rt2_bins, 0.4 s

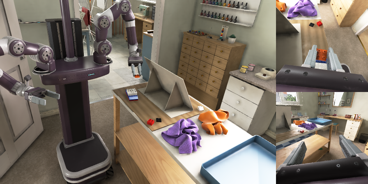R 312 -206 991, 76 65 -7, 65 -73 21, 94. L 243 356 1002, 73 -24 -64, -31 -95 0, 31. Base. Camera 1285 -288 1549, -74 47 -49, 51 86 5

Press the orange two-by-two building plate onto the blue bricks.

0 128 128 128 128 128 128 0 82 128 76 127 125 134 255 128 128 128
